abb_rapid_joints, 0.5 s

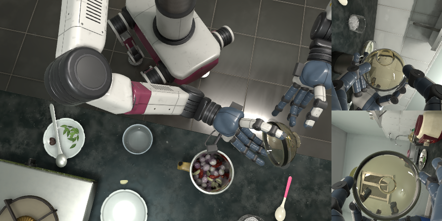R joints 97 39 41 105 -53 67 138, 654 -144 250, 88 43 18, 24 -9 -97, 104, tips 0 -63 145, 23 78 145, 0 58 147, -23 77 145. L joints 122 2 22 99 133 -46 11, 648 -54 266, 61 -76 -22, 24 -9 97, 52, tips 0 35 145, 23 -101 131, 0 -34 147, -23 -101 131. Torso joints 263. Camera 578 -401 947, -19 12 -98, 54 84 0
T_ROB_R: MoveAbsJ [97.4,38.8,41.4,105.5,-53.1,66.7,137.9], vmax, fine, tool0;
T_ROB_R: g_MoveTo 103.8;
T_ROB_R: Set_thumb [0.0,-63.3,145.1];
T_ROB_R: Set_index [23.0,78.0,144.8];
T_ROB_R: Set_middle [0.0,58.2,146.9];
T_ROB_R: Set_ring [-23.0,77.0,144.8];
T_ROB_L: MoveAbsJ [122.4,1.8,21.8,98.8,133.4,-46.5,10.6], vmax, fine, tool0;
T_ROB_L: g_MoveTo 51.8;
T_ROB_L: Set_thumb [0.0,35.5,144.8];
T_ROB_L: Set_index [23.0,-100.9,130.8];
T_ROB_L: Set_middle [0.0,-34.0,146.6];
T_ROB_L: Set_ring [-23.0,-100.9,130.8];
Set_torso [262.7];

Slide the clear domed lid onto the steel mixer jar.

T_ROB_R: MoveAbsJ [97.4,38.8,41.4,105.5,-53.1,66.8,137.9], vmax, fine, tool0;
T_ROB_R: g_MoveTo 88.4;
T_ROB_R: Set_thumb [0.0,-44.3,147.6];
T_ROB_R: Set_index [23.0,78.8,144.9];
T_ROB_R: Set_middle [0.0,29.4,146.9];
T_ROB_L: MoveAbsJ [118.5,-1.8,23.5,90.7,134.8,-43.1,12.1], vmax, fine, tool0;
T_ROB_L: g_MoveTo 52.2;
T_ROB_L: Set_thumb [0.0,35.8,144.8];
T_ROB_L: Set_index [23.0,-103.3,128.4];
T_ROB_L: Set_middle [0.0,-33.9,147.0];
T_ROB_L: Set_ring [-23.0,-103.3,128.4];
